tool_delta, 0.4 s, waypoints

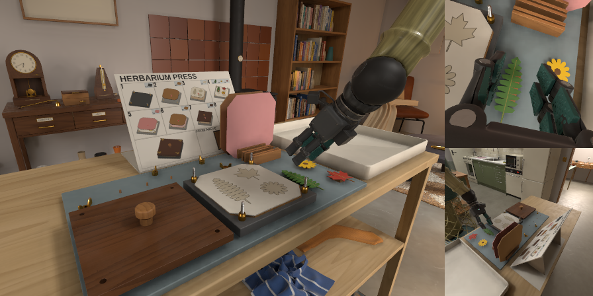R 207 223 598, -35 79 50, 82 0 57, 48. Base. Camera 1140, 0 34 94, 100 -1 0

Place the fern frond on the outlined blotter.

R480500524500499500516 B500500500
